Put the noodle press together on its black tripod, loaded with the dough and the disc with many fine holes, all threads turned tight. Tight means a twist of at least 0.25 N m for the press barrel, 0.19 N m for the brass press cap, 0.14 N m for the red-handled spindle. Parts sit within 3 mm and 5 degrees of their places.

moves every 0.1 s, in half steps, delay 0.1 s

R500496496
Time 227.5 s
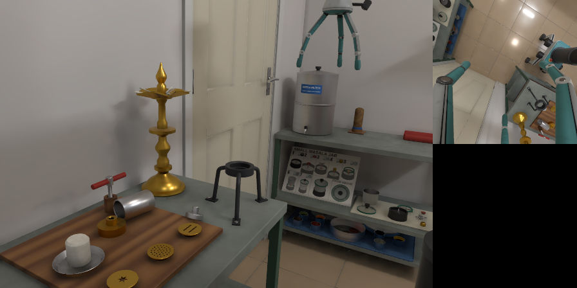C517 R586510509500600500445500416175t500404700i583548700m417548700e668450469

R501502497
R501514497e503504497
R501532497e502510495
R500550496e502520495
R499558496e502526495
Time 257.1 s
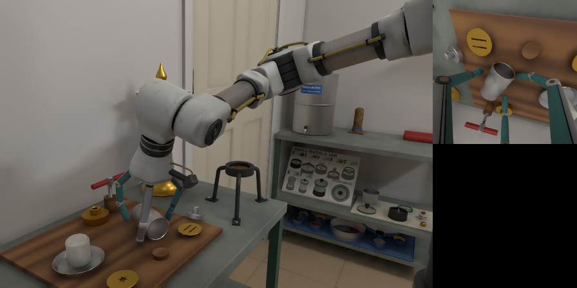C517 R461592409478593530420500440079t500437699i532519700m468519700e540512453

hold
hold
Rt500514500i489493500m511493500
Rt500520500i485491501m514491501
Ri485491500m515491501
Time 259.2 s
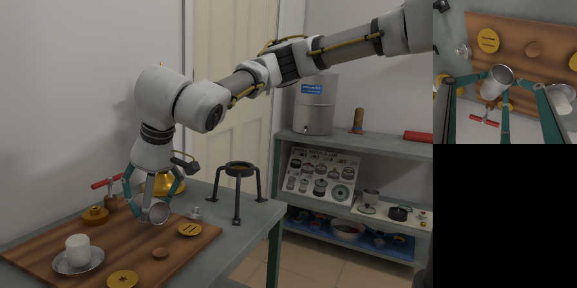C517 R462586410479593531422504437034t500452700i507506700m490508701e539506455

R557422533532436435500e463374483
R563432537531434427500e464352476
R567438544528434424500e466346464
R571444547524436421500e474356457
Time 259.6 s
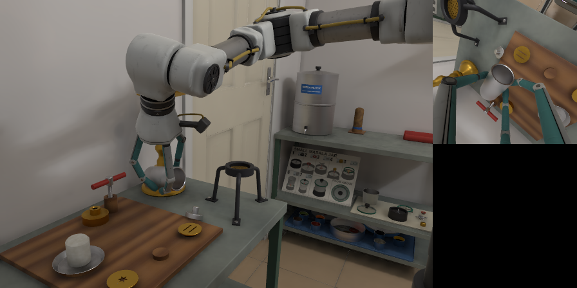C517 R471572416494591542450534420034t500452700i507506700m490508701e534487453

R573448548519438419500e479380454
R574454550516442416500e483404453
R576458549510444414500e487414451
R577462551508446413500e491436461
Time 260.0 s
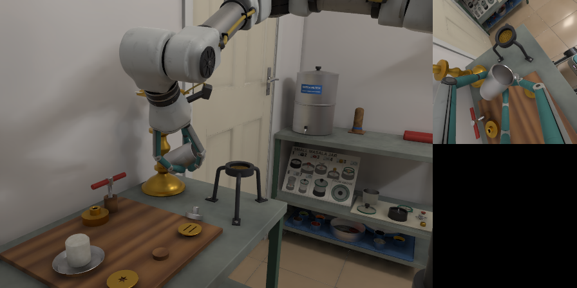C517 R484563425515582555502556417034t500452700i507506700m490508701e530466447

R579466550503448410500e491458467
R579470552500452409500e492466469
R582476553497456406500e489476468
R583480555495460407500e489478468
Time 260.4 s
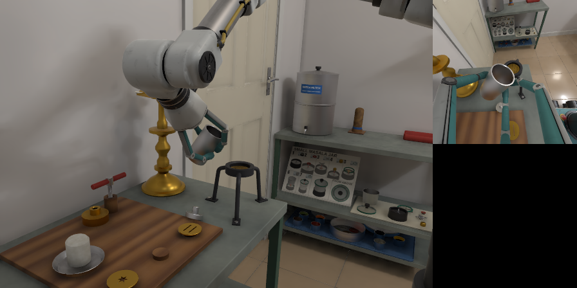C517 R500556436535565567558541430034t500452700i506506700m490508701e528457440

R585490556493468419500e496494489
R585500556493478434500e505506513
R569512543495488457500
R545520527
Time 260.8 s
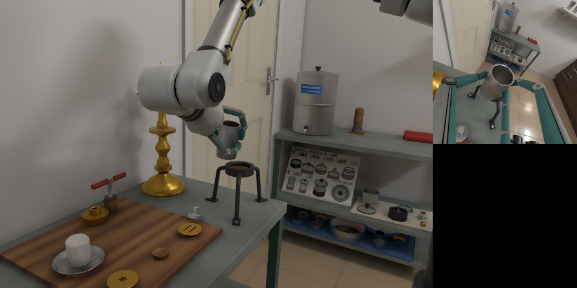C517 R514553446548547574582505443034t500452700i506506700m490507701e528455438

R522516511
hold
hold
hold
